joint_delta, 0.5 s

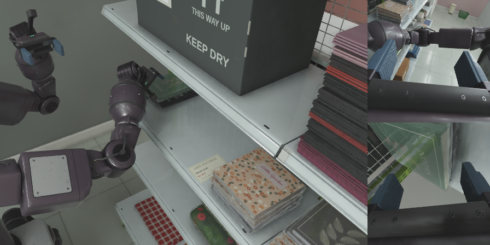R joints 83 19 -42 75 35 -74 -37, 795 89 1059, 65 29 -71, -74 1 -67, 94. L joints 57 28 17 141 -86 81 11, 436 124 1289, 18 -98 -7, -98 -18 4, 94. Torso joints 194. Camera 294 -925 1788, 42 65 -64, 84 -54 0

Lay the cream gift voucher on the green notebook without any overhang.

R457576516636506441519500
